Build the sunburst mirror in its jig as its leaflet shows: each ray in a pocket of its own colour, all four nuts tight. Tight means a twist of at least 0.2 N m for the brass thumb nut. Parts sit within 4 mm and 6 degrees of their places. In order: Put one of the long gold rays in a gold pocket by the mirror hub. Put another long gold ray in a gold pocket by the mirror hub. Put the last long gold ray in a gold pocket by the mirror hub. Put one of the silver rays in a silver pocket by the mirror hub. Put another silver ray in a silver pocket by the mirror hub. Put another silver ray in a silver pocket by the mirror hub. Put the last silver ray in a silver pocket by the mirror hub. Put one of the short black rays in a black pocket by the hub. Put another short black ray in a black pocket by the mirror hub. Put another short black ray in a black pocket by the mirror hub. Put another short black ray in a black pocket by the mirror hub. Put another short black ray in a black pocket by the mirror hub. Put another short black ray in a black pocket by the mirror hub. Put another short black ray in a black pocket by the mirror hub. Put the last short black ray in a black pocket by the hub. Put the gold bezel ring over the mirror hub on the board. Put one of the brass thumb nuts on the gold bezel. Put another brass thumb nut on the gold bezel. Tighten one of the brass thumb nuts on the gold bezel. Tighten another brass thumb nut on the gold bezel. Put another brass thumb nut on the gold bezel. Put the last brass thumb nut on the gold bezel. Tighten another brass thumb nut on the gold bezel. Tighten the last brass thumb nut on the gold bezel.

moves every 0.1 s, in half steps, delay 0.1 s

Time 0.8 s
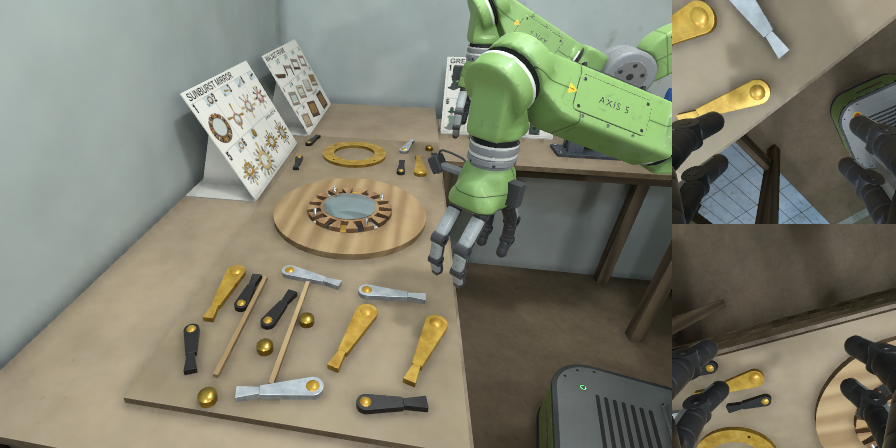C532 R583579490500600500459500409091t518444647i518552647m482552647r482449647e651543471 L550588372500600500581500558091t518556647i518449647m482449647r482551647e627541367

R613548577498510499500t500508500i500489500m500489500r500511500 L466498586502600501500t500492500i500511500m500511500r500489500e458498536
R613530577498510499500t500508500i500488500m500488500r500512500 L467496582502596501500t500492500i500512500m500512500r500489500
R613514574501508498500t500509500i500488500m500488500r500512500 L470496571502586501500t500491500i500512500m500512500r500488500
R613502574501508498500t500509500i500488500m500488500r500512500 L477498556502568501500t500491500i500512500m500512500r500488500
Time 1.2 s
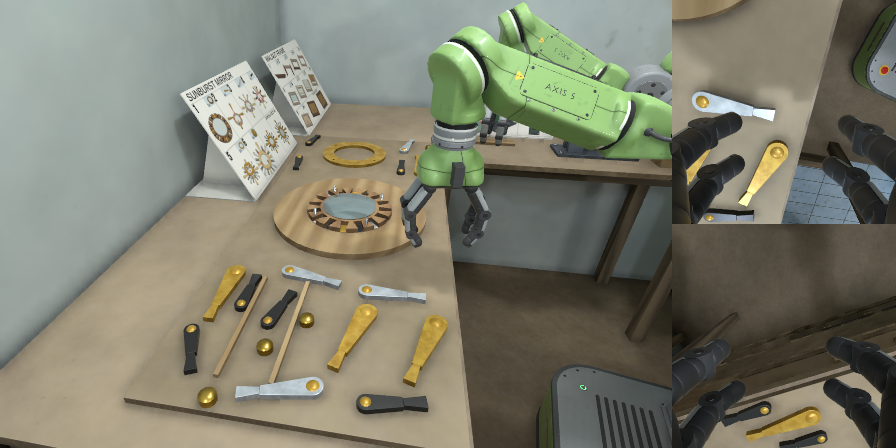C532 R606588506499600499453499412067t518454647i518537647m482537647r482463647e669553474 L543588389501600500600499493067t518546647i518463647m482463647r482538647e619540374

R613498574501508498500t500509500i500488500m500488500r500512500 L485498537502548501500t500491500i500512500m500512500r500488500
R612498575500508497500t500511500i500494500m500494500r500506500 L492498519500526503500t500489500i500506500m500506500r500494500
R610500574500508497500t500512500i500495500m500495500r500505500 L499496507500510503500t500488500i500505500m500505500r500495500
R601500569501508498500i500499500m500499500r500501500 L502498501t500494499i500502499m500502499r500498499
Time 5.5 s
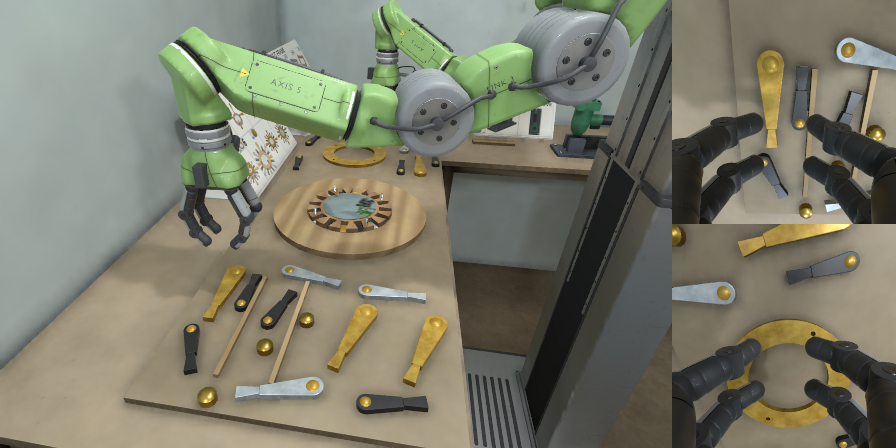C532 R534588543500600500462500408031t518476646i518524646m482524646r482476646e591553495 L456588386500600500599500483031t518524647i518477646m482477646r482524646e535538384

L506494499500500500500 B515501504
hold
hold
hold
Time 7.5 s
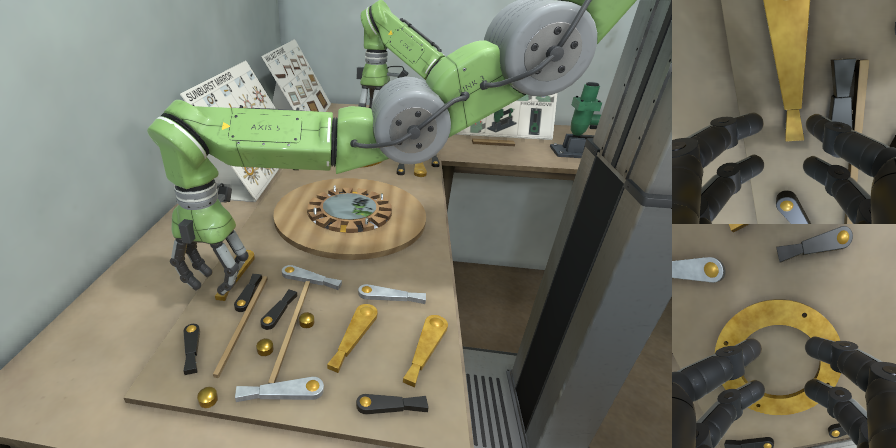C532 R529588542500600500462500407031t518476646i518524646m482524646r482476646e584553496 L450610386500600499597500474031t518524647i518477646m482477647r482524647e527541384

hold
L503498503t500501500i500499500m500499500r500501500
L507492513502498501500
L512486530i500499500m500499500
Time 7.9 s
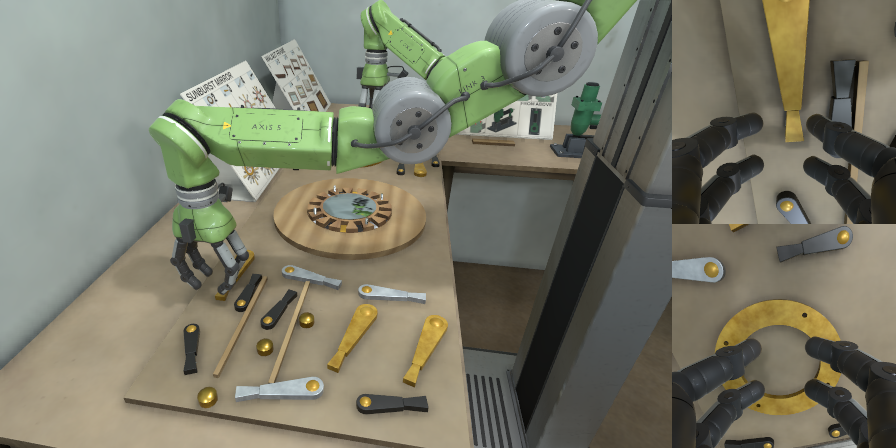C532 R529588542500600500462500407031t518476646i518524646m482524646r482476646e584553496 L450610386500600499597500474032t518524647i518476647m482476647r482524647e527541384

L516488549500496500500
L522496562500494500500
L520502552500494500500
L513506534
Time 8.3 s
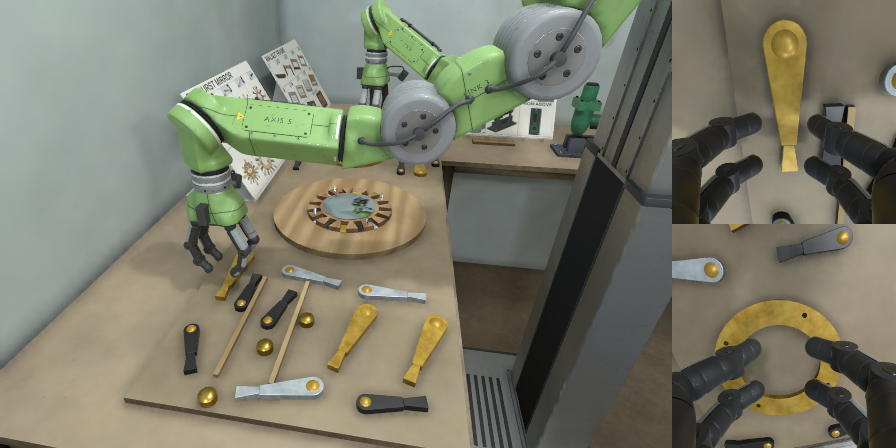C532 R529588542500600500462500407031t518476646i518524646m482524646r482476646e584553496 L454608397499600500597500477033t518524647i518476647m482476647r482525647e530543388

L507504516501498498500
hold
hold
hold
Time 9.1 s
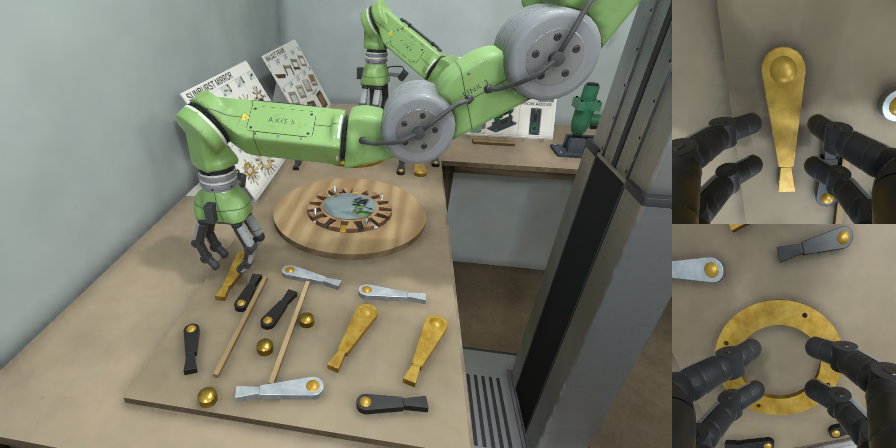C532 R529588542500600500462500407031t518476646i518524646m482524646r482476646e584553496 L455610400500600500598500479033t518524647i518476647m482476647r482525647e531543390

L501524498
L501522498
L503518500
L503510500
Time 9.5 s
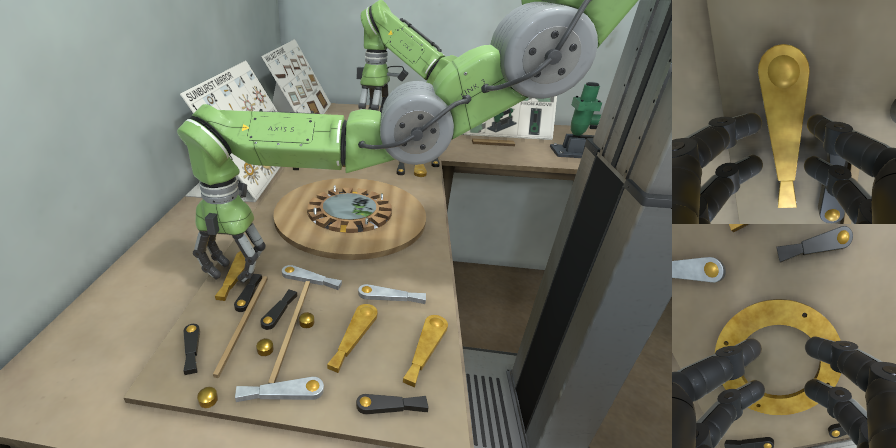C532 R529588542500600500462500407031t518476646i518524646m482524646r482476646e584553496 L455615400500600500598500479033t518524647i518476647m482476647r482525647e531544390

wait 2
Li500499500
Lm500499500
Lt500497500i500502500m500502500r500498500
Lt500495500i500508500m500504500r500495500
L503502500500498500500t500495500i500509500
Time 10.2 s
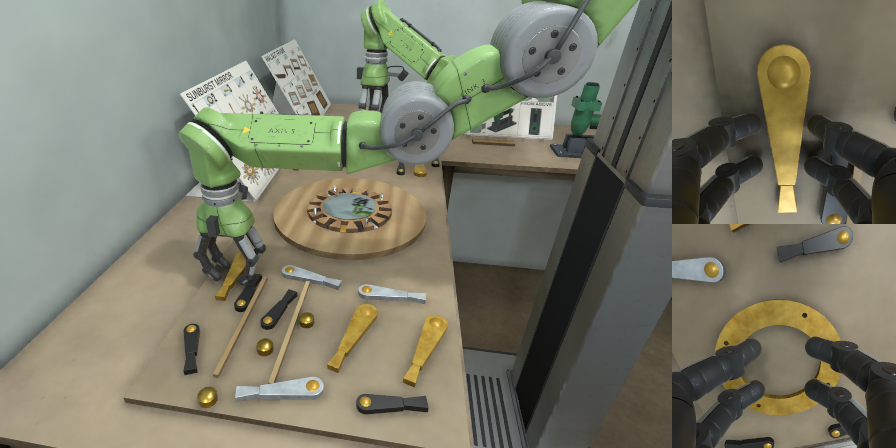C532 R529588542500600500463500407031t518476646i518524646m482524646r482476646e584553496 L455616400500600500598500479032t518524647i518476646m482476646r482524646e531544390

Lt500495500i500505500m500504500r500495500
L504502498t500499500i500499500m500504500r500495500
Lm500504500r500495500
Lm500504500
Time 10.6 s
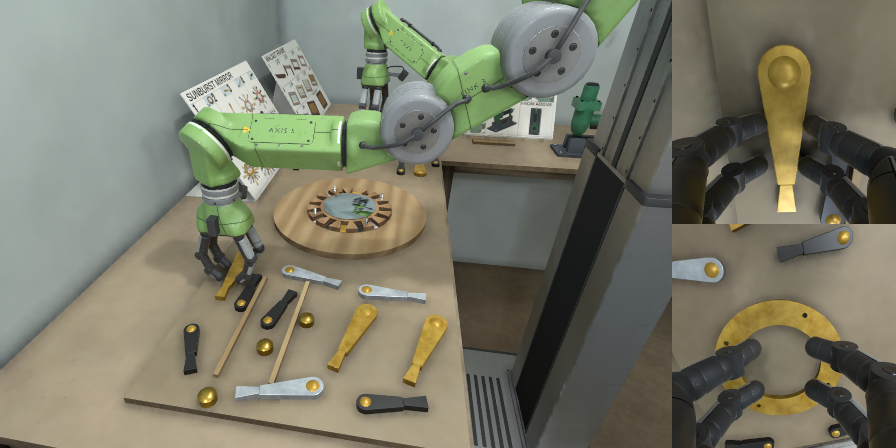C532 R529588542500600500462499407031t518476646i518524646m482524646r482476646e584553496 L455616400500600500598500479025t518521647i518479647m482481646r482519647e531544390

Lt500492497i500512496m500508497r500492497
L501500498t500485494i500522492m500517493r500484493
L501486498t500480492i500529488m500523489r500477489
L503468500
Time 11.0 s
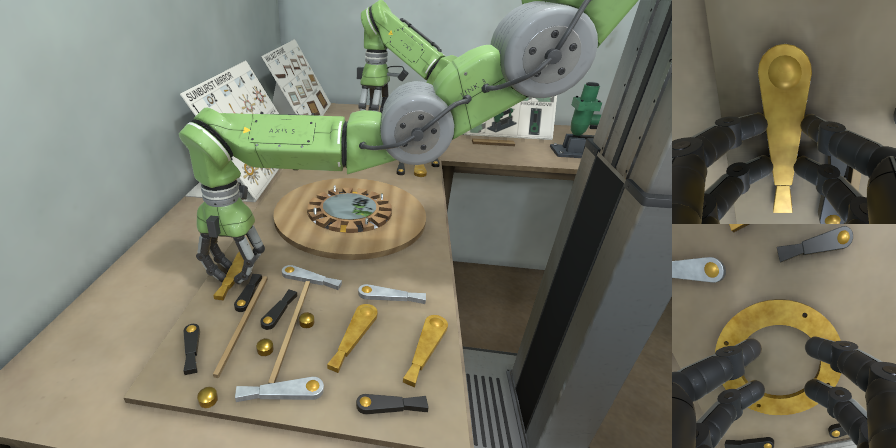C532 R529588542500600500462500407031t518476646i518524646m482524646r482476646e584553496 L455616400500600500598500479022t518519646i518480646m482485646r482515646e531544390

L507452513500490500500t500484494i500523491m500517493r500482492
L512448533500478500500t500486495i500520492m500515494r500484494
L522456559500458500500t500484494i500523491m500517493r500482492
L530468581500442500500t500482493i500526489m500520491r500479491
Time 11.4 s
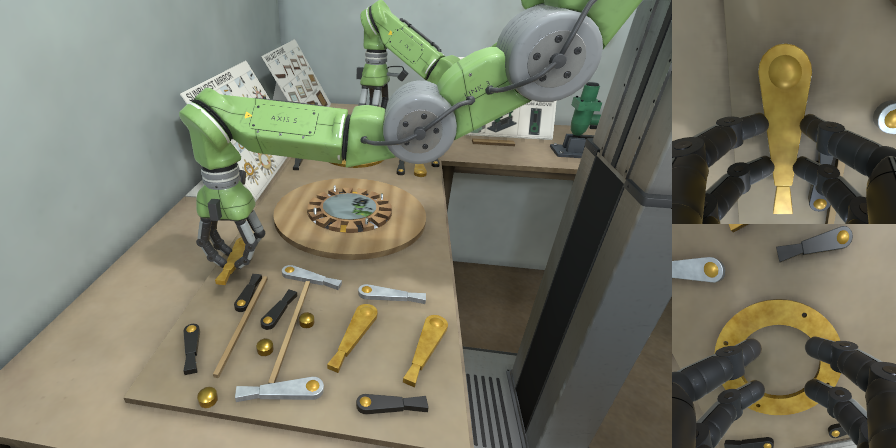C532 R529588542500600500462500407031t518476646i518524646m482524646r482476646e584553496 L456608403500600500599500487022t518519646i518481646m482485645r482515646e532543391

L535482603500426500500t500481492i500527488m500521490r500478490e516500541
L537492616500416500500e513500547
L542498622501410498500
L542498622503408500500
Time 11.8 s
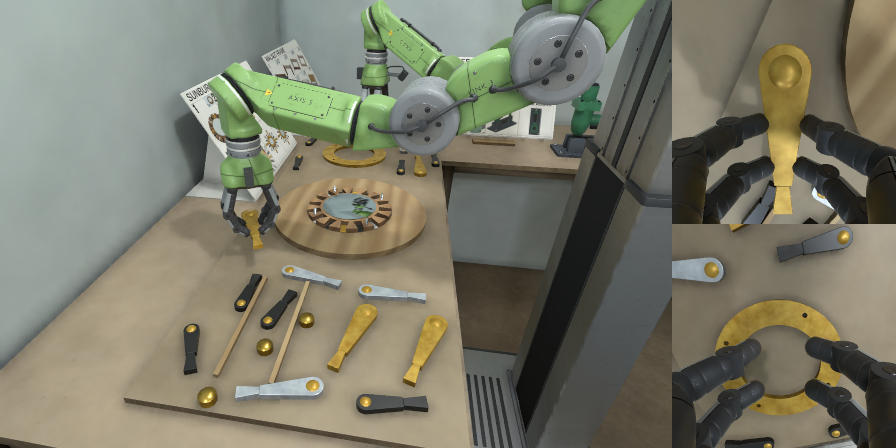C532 R529588542500600500462500407031t518476646i518524646m482524646r482476646e584553496 L462604423500600499593501536021t518518646i518481646m482485645r482515646e536544399

L542498622502408501500
L541498618500410500500
L538498603501422498500
L530500584503438500500
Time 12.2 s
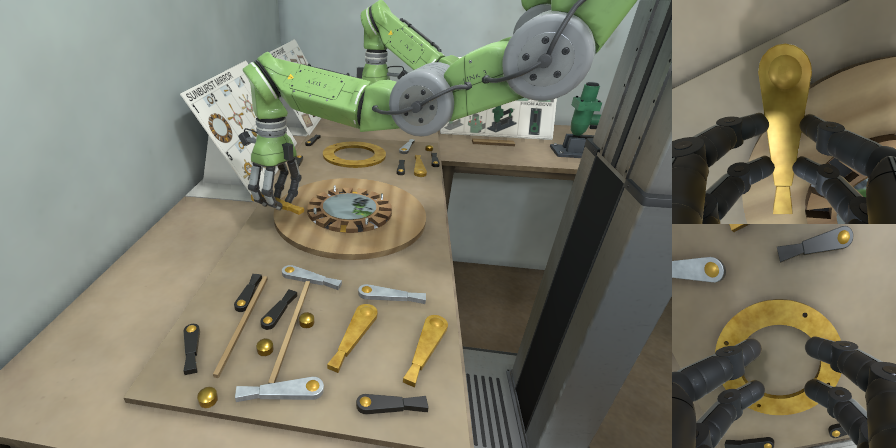C532 R529588542500600500462500407031t518476646i518524646m482524646r482476646e584553496 L471604449500600499552501586021t518518646i518481646m482485645r482515646e538540411

L519512556502456501500
L512524533502472501500
L507524513
L503518503
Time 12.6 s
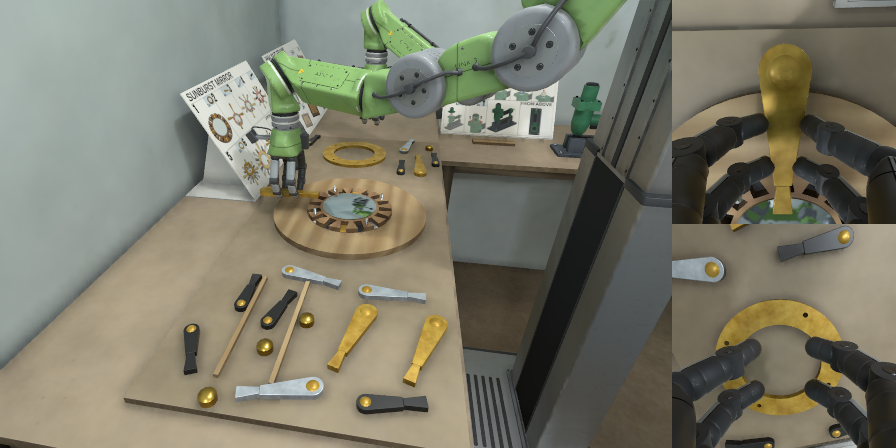C532 R529588543500600500462499407031t518476646i518524646m482524646r482476646e584553496 L475607463500600499519501598021t518518646i518481646m482485645r482515645e538536418

L503508497502500501500t500484493i500523490m500517492r500482492
Lt500487495i500519493m500513495r500486494
hold
hold
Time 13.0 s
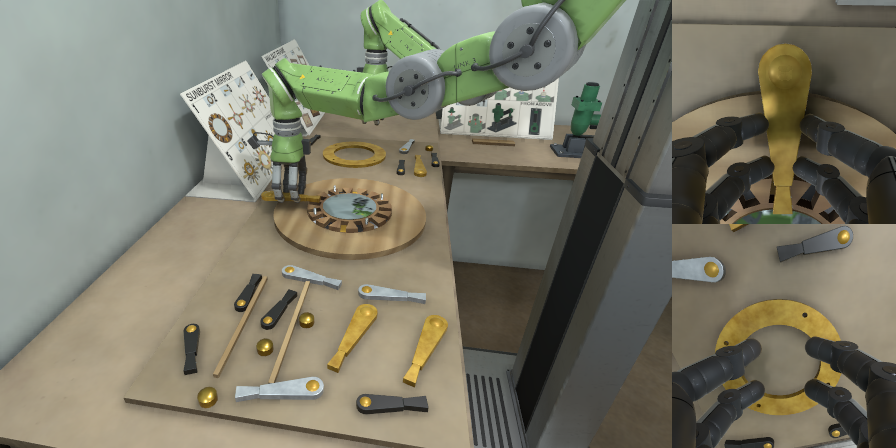C532 R529588542500600500463499407031t518476646i518524646m482524646r482476646e584553496 L476609463500600500518500598022t518519646i518481646m482485645r482515646e538537418

Li500520492
hold
hold
L501498496
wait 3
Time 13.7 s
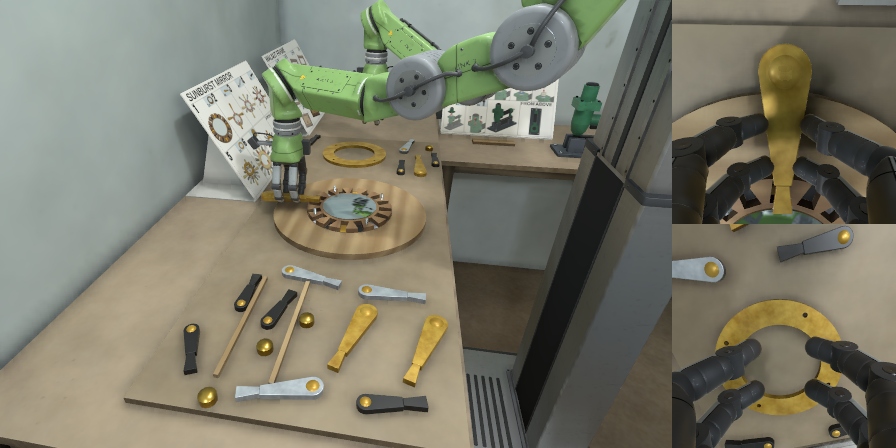C532 R529588543500600500462499407031t518476646i518524646m482524646r482476646e584553496 L476609463500600500518500598022t518519646i518481646m482485645r482515646e538537418

L502500494
L503502493
L503504493
L501506496
L503510497
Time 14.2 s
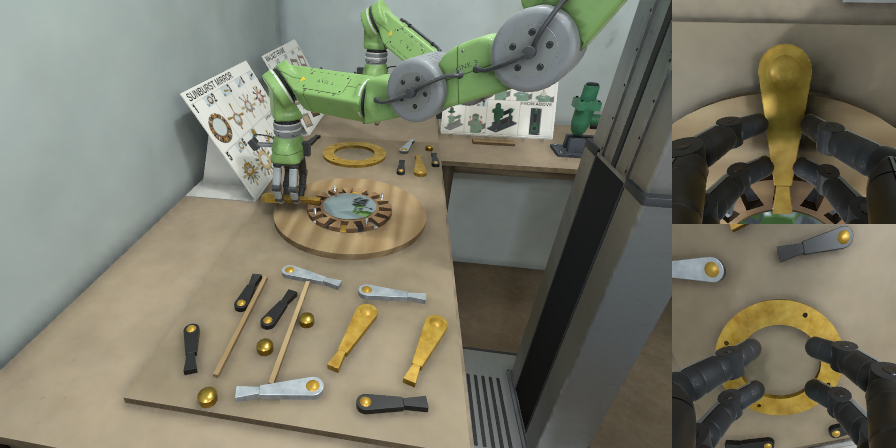C532 R529588543500600500462499407031t518476646i518524646m482524646r482476646e584553496 L476610462500600500518500598022t518519646i518481646m482485645r482515646e538538417

L501512498
L501510498
L501506498
L503502497
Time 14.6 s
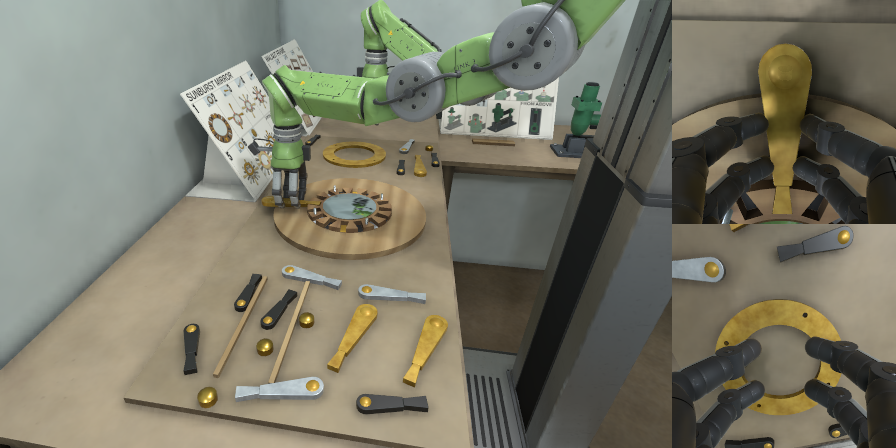C532 R529588543500600500462499407031t518476646i518524646m482524646r482476646e584553496 L476613462500600500518500598022t518519646i518481646m482485645r482515646e538538417

hold
hold
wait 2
R506512492500512500500 L503500497500498500500t500490497i500515495m500510496r500489496
R510530485500526500500e513516487 Lt500497499i500505499m500504499r500496499
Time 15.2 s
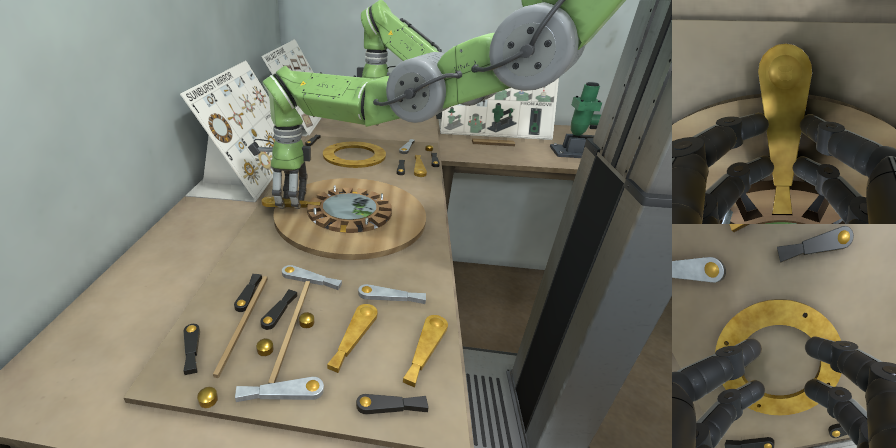C532 R529588543500600500462499407031t518476646i518524646m482524646r482476646e584553496 L476613462499600500518500598022t518519646i518481646m482485645r482515646e538538417

R517544475500542500500e525520476 Lt500501500i500499500m500499500r500501500
R521550468500558500500e531524471 Lt500501500i500499500m500499500r500501500e497498500
R526556462500576500500 Lt500502500i500498500m500498500r500502500
R528554456500588500500 L501498498t500502500i500498500m500498500r500502500
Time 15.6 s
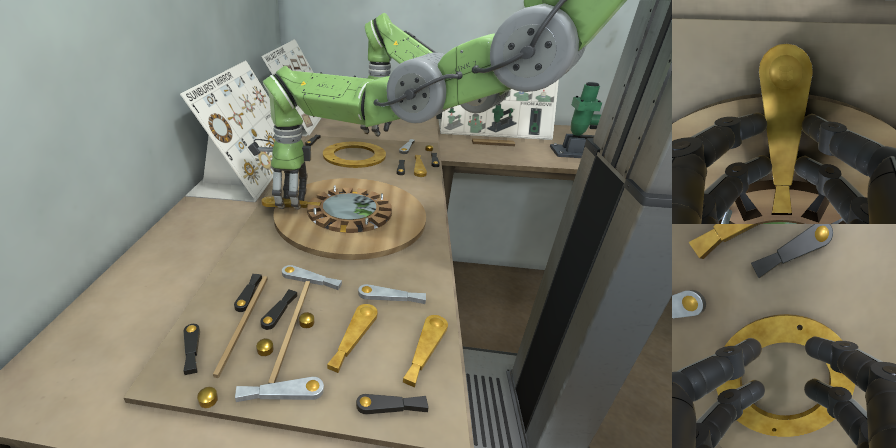C532 R532596538500600499438499422031t518476646i518524646m482524646r482476647e589557492 L476613462499600500517500599025t518520647i518479646m482483646r482517646e538538417

R531534453500592500500 L501484498t500503500i500497500m500497500r500503500
R531512453500590500500 L501468496500502500500t500503500i500497500m500498500
R527500460500578500500e518504484 L504456483500510500500t500501500i500499500m500497500r500504500e507506488
R522498466498564499500e522500482 L507456462501518498500m500497500e512512476
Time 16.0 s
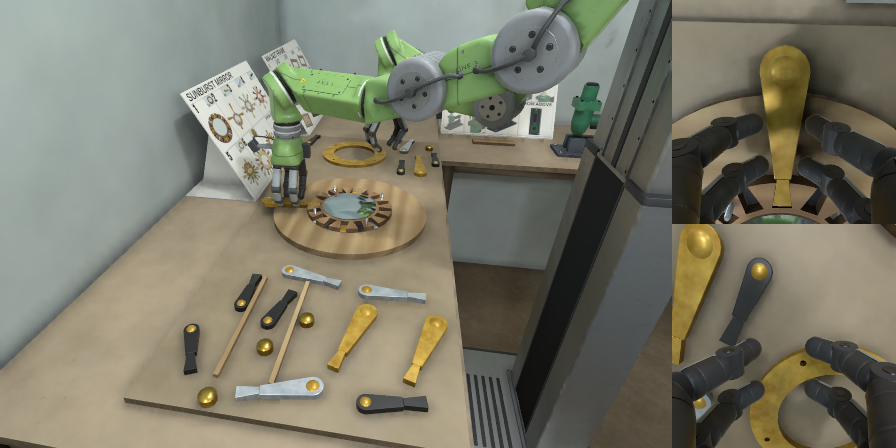C532 R537604529500600500403500475031t518476646i518524646m482524646r482476647e597563485 L476610462499600500518500598031t518523647i518477646m482480646r482519646e539537417

R516498477500546500500 L508470437501530498500r500503500e517522463
R511498483500528500500 L509488412500542500500m500498500e525528451
R505498491500512500500 L511500388498554499500e532538441
L511500372498560499500e536536437
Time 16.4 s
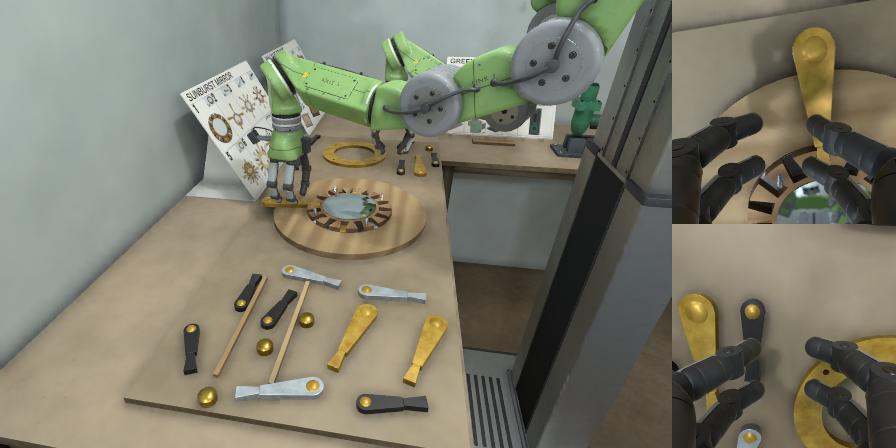C532 R541604524500600500400500510031t518476646i518524646m482524646r482476647e601563481 L477604450499600501537500593031t518523647i518476646m482478646r482523646e543542409

L513500366498564499500e536534437
L515500365498566499500e535528441
L515500365498566499500e533524447
Re499498502 L515500365498566499500e529524452
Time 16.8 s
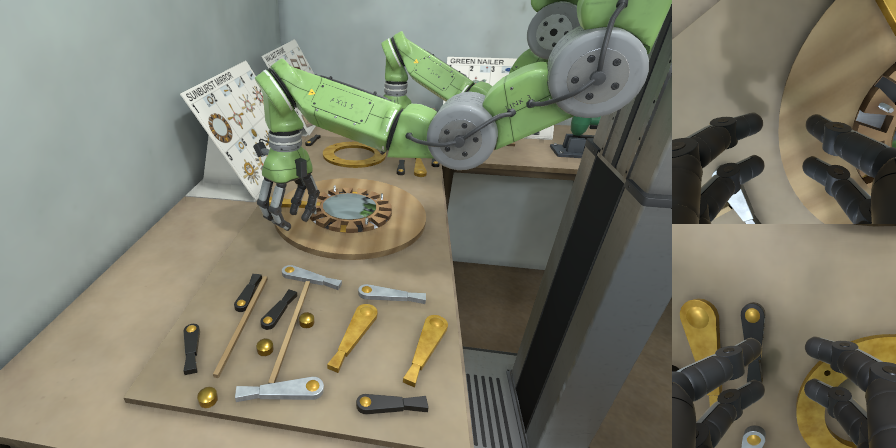C532 R541604524500600500401500511031t518476646i518524646m482524646r482476647e601563481 L479604424499600501574500567031t518523647i518476646m482477646r482523646e551550396

L513500366498566499500
L515500368498566499500
L515500368497564500500
L515500365497564500500
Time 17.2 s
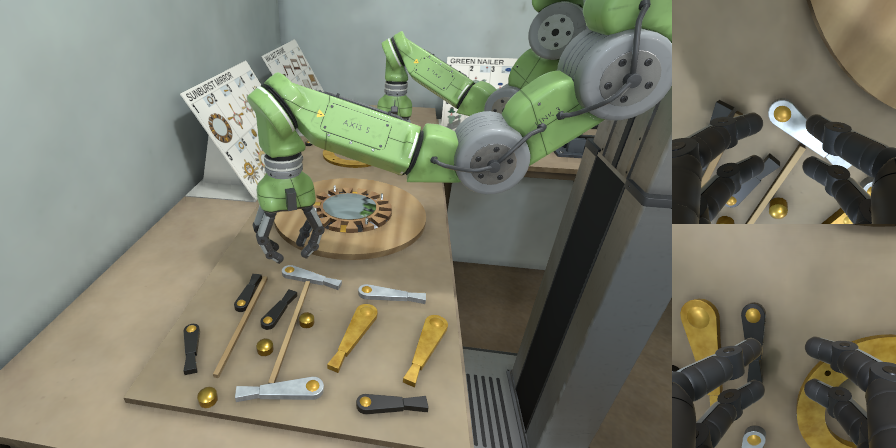C532 R541604524500600500401500511031t518476646i518524646m482524646r482476647e601563481 L482604396500600501597500526031t518523647i518476646m482477646r482523646e557554386

L513500366497566500500
L514500369498564499500
L512500386498556499500
L510500405497546500500
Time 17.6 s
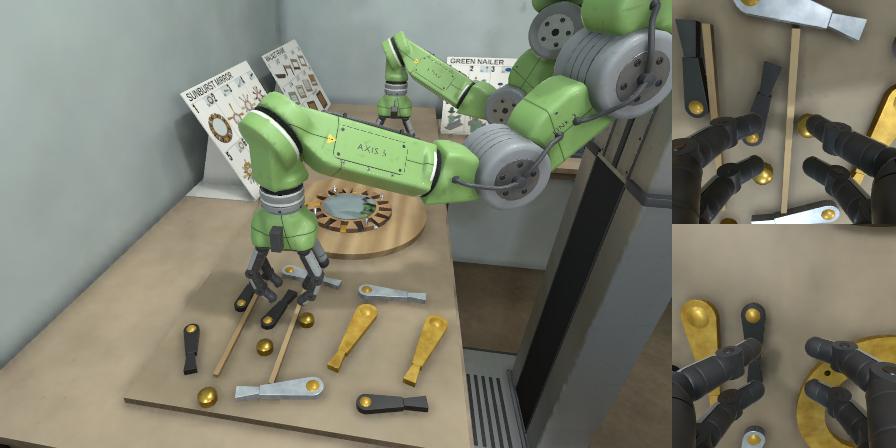C532 R541604524500600500401500511031t518476646i518524646m482524646r482476647e601563481 L484604369500600501598500480031t518523647i518476646m482477646r482523646e559556379

L509500435497532500500
R502500501 L506498461497518500500
L504498483500508500500
hold
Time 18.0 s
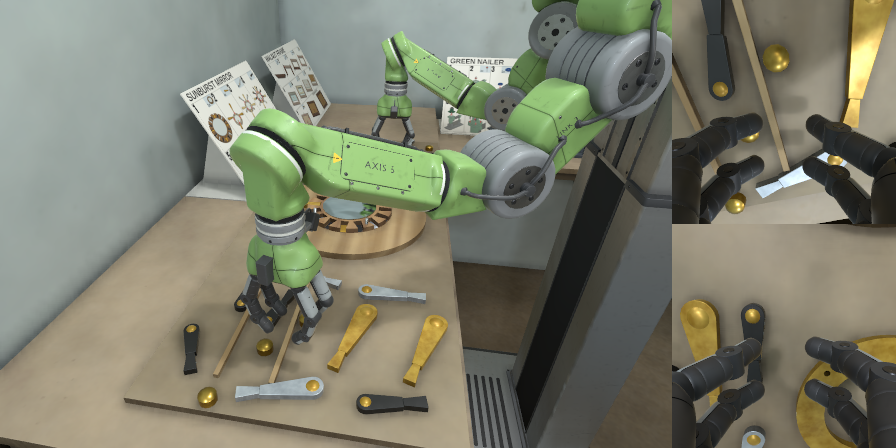C532 R541604524500600500401500511031t518476646i518524646m482524646r482476647e601563481 L486604354500600500590500457031t518523647i518476646m482477646r482523646e558556375

hold
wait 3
L502498501
hold
L502500501
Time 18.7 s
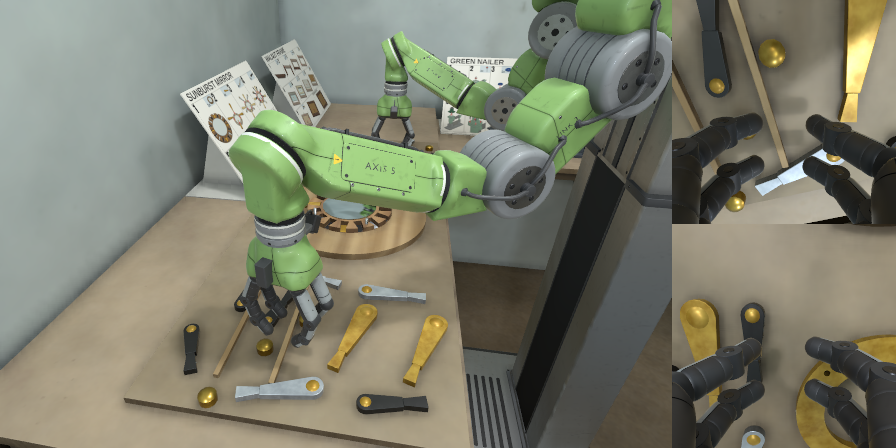C532 R541604524500600500401500511031t518476646i518524646m482524646r482476647e601563481 L486604353500600501590500456031t518523647i518476646m482477646r482523646e558556375

L502500501
hold
B499500500
B491496500
B478489501
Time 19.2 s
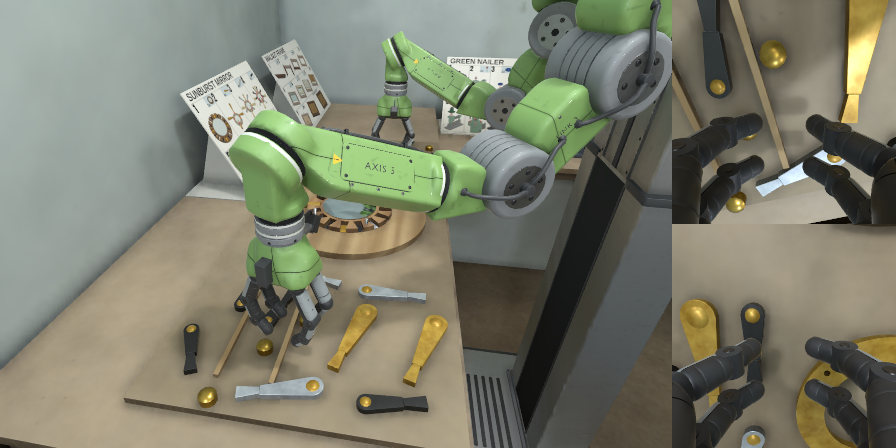C532 R541604524500600500401500511031t518476646i518524646m482524646r482476647e601563481 L486604353500600501590500456031t518523647i518476646m482477646r482523646e558556375

L507496501499500502500 B465482501
L515490504 B458479501
B460481501
B471486501
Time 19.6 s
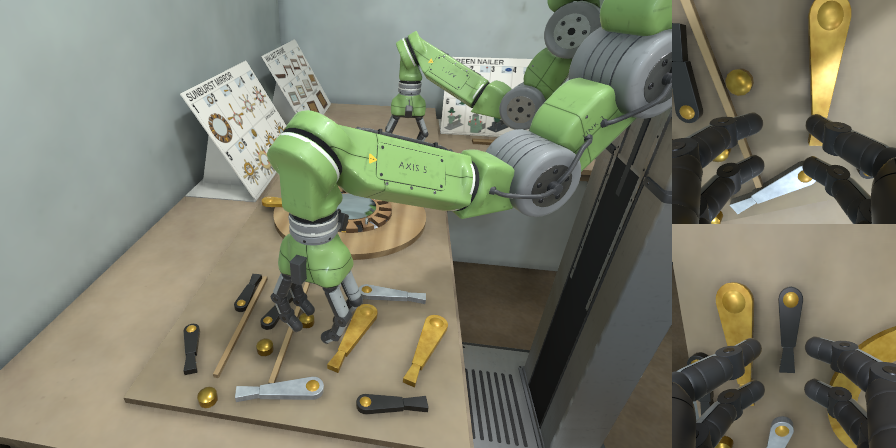C532 R554604527500600500401500511031t518476646i518524646m482524646r482476647e615563485 L499604357500600500590500456031t518523647i518476646m482477646r482523646e573556379

L491504498 B487493500
hold
hold
hold
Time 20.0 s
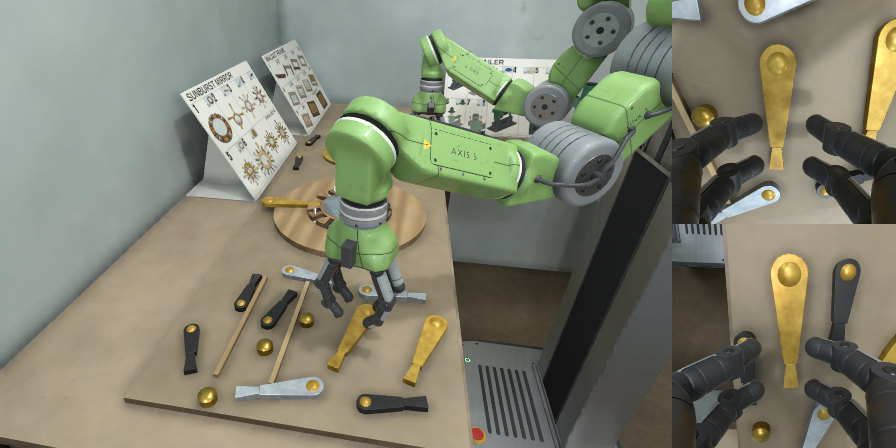C532 R564603531499600499401499511031t518476646i518524646m482524646r482476647e622563488 L509603360499600500590501456031t518523647i518476646m482477646r482523646e580556381

hold
hold
hold
hold
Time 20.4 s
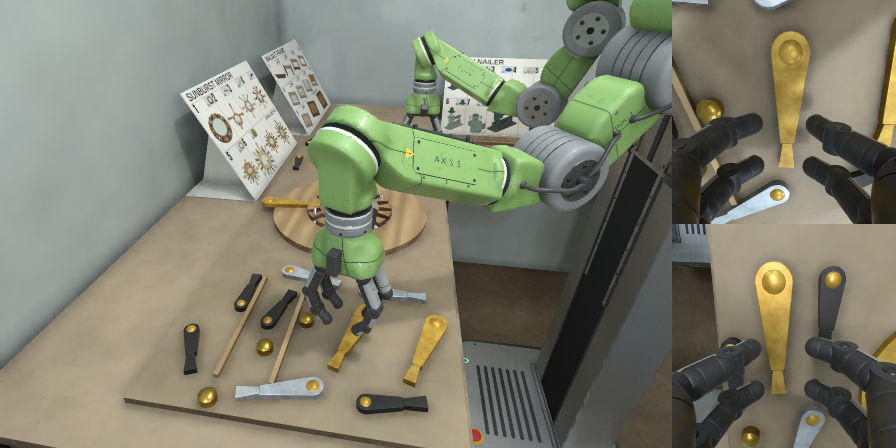C532 R561604530500600500401500511031t518476646i518524646m482524646r482476647e622563487 L507604359500600500590500456031t518523647i518476646m482477646r482523646e580556381

hold
hold
hold
R503506500 L503506500
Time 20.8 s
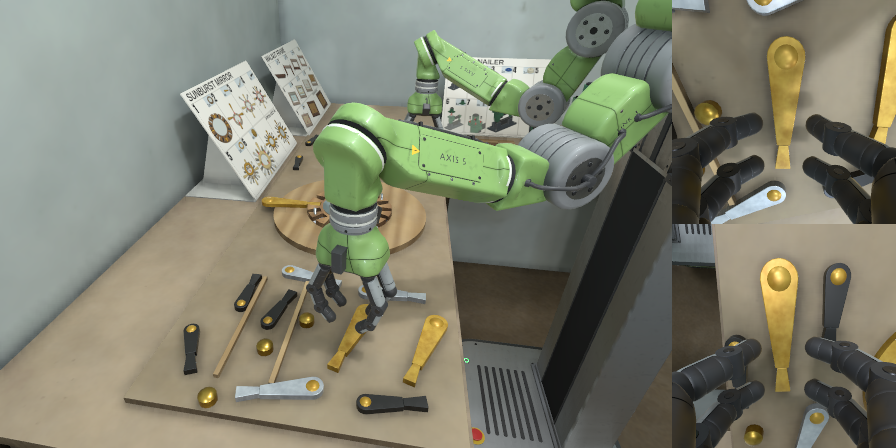C532 R562604530500600500401500511031t518476646i518524646m482524646r482476647e622563488 L507604359500600500590500456031t518523647i518476646m482477646r482523646e580556381

R508514499 L506514499
R508524499 L506524499
R507532501 L503532500500500500500
R504530501 L502530501
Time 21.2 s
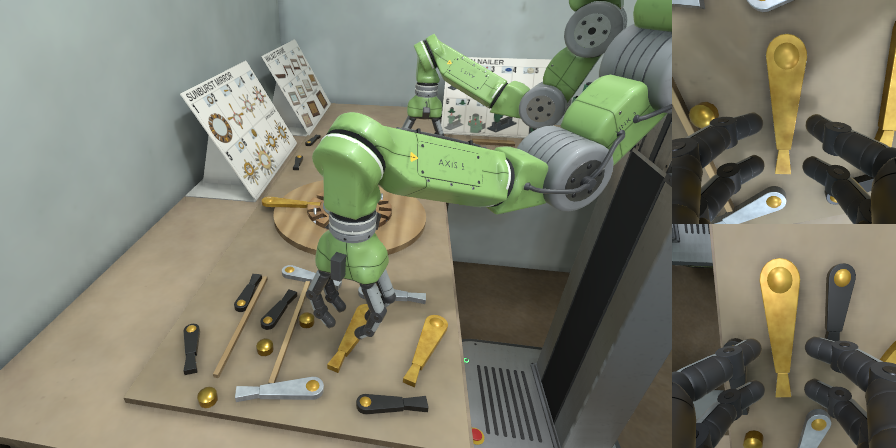C532 R562607530500600500401500511031t518476646i518524646m482524646r482476647e623564487 L507607359500600500590500456031t518523647i518476646m482477646r482523646e580557381

R503520500 L500520500
L502508501
R503502500
hold
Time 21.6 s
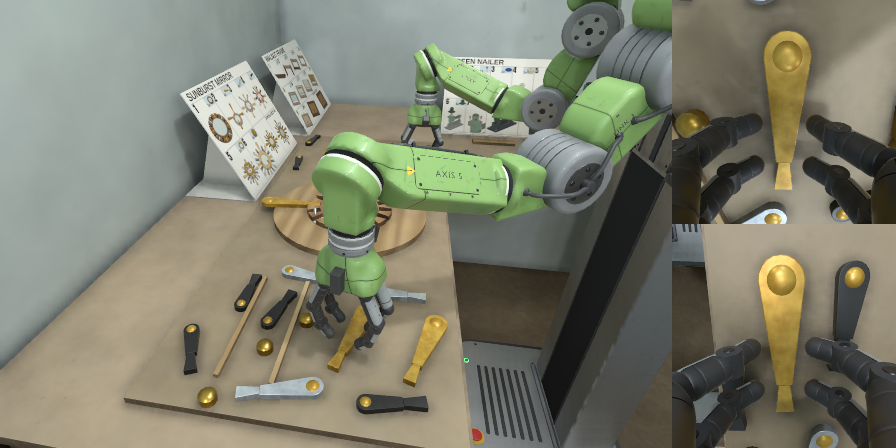C532 R563611530500600500401500511031t518476646i518524646m482524646r482476647e624565486 L507612359500600500590500456031t518523647i518476646m482477646r482523646e581558381

L503498500
hold
hold
L501506498
L501512498
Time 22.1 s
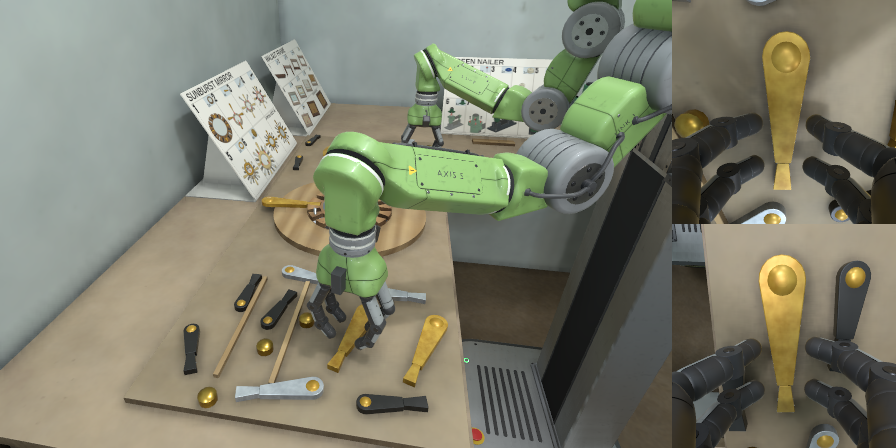C532 R563612530500600500401500511031t518476646i518524646m482524646r482476647e624565486 L507612359500600500590500456031t518523647i518476646m482477646r482523646e581558381

L503516500
L503516500
L503512500500500500500
L502508501
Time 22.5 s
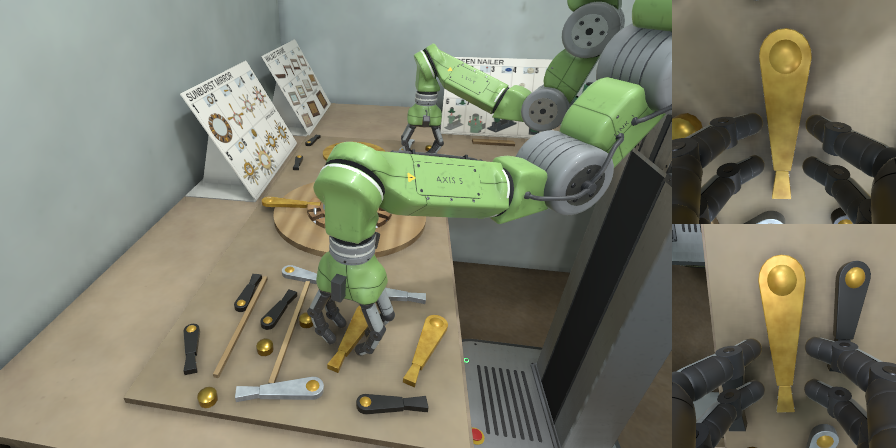C532 R563612530500600500401500511031t518476646i518524646m482524646r482476647e624565486 L508615359500600500590500456031t518523647i518476646m482477646r482523646e581559381

hold
hold
Lm500499501
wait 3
Lt500495500i500504500m500505500r500496500
hold
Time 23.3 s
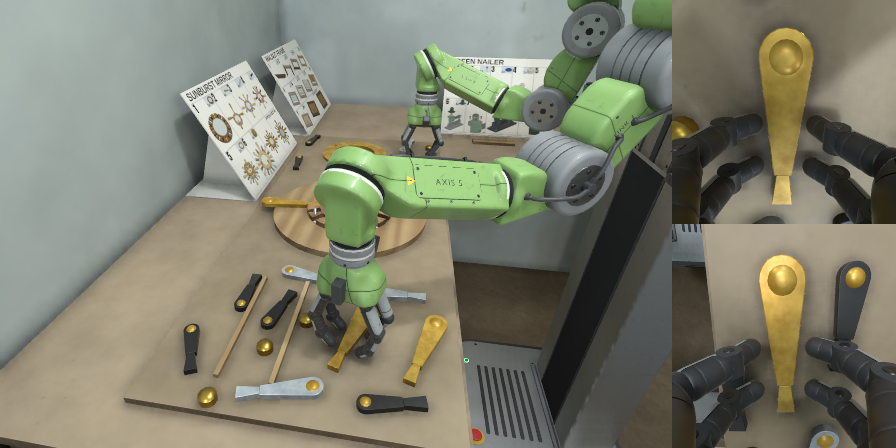C532 R563612530500600500401500511031t518476646i518524646m482524646r482476647e624565486 L508616359500600500590500456031t518523647i518477646m482477646r482523646e581559381

L503500500500498500500t500495500i500504500
Lt500495500i500504500m500505500r500496500
Lt501500500i500499500m500504500
Lt500501500r500496501
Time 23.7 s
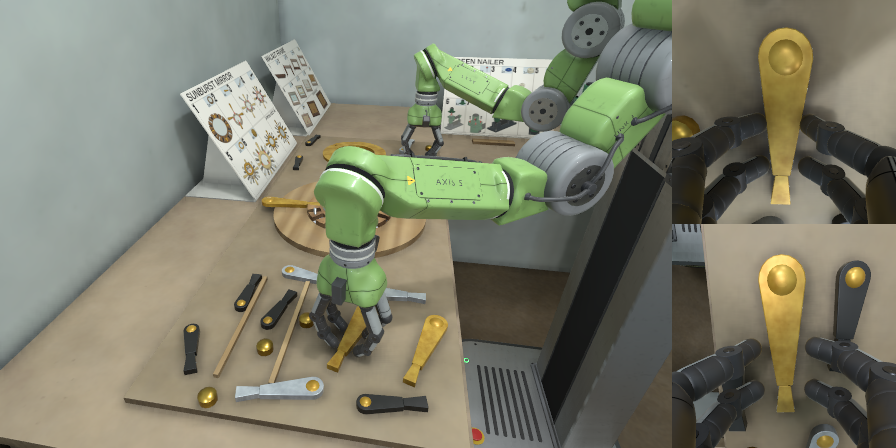C532 R563612530500600500401500511031t518476646i518524646m482524646r482476647e624565486 L508616359500600500590500457023t518518647i518479647m482482646r482519646e581559381

Lt500492497i500510497m500508497r500493498
L500498500t500485494i500520493m500516493r500484493
L500484500t500480491i500527488m500523489r500477488
L502468501500502500500t500481492r500479490
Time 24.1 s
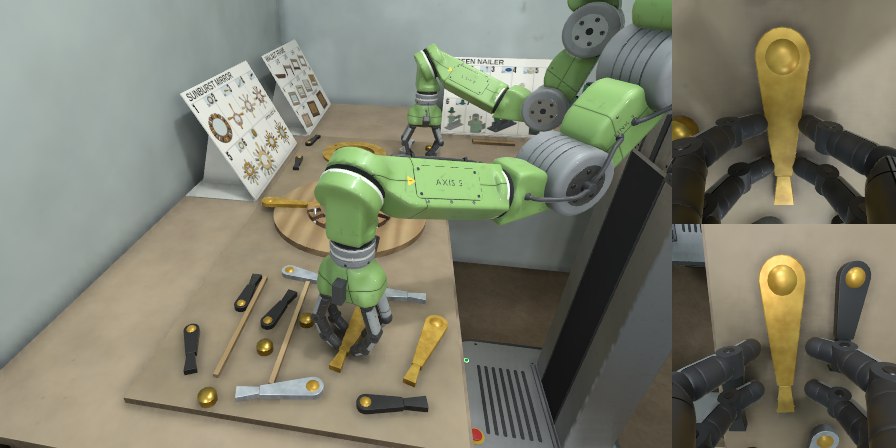C532 R563612530500600500401500511031t518476646i518524646m482524646r482476647e624565486 L508616359500600500590500457020t519517646i518481646m482486646r482514646e581559381

L509454515500508500500m500521490
L515448533500514500500
L523456560500524500500r500481491
L531468585501534498500
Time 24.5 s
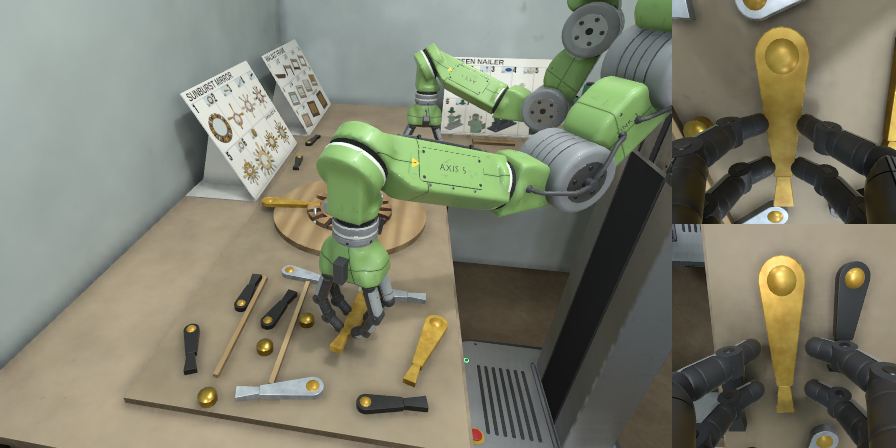C532 R563612530500600500401500511031t518476646i518524646m482524646r482476647e624565486 L509608362500600500588500452019t519516646i518481646m482486645r482514645e582558382

L539484607501544498500
L544494621501548498500
L546500628501550498500
L547500629501552498500e539508519
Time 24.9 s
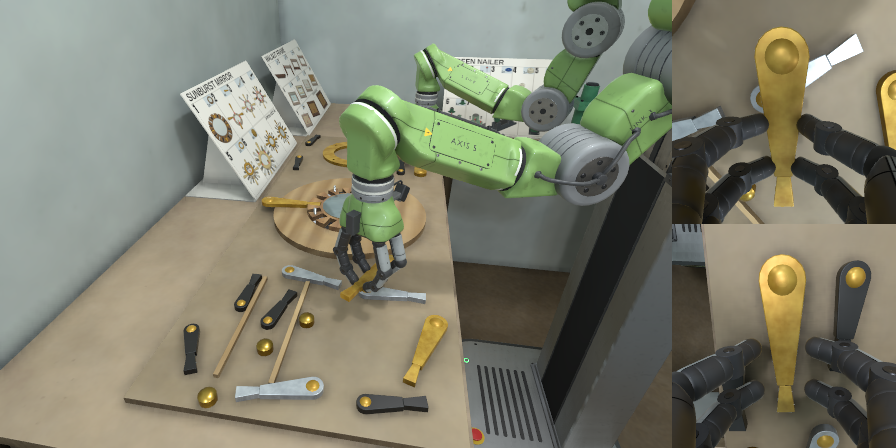C532 R563612530500600500401500511031t518476646i518524646m482524646r482476647e624565486 L516604383500600500570500429019t519516646i518481646m482486645r482514645e591558388

L547500629503552500500e531508515
L549500627503552500500e524506512
L549500627503552500500e514500511
L547500629501552498500e504500514
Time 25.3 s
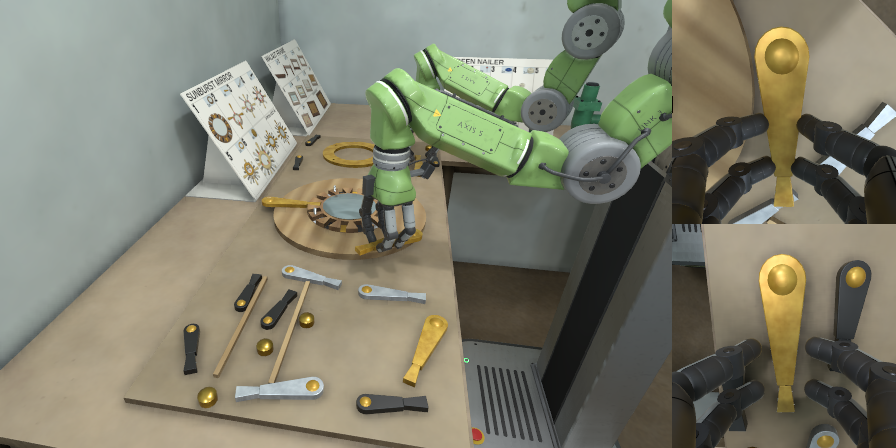C532 R563612530500600500401500511031t518476646i518524646m482524646r482476647e624565486 L526604409500600499540499408019t519516646i518481646m482486645r482514645e598560391

L549500630501552498500e495498519
L547500626504552498500e488500524
L541498611504546498500e486500527
L536502589503536500500
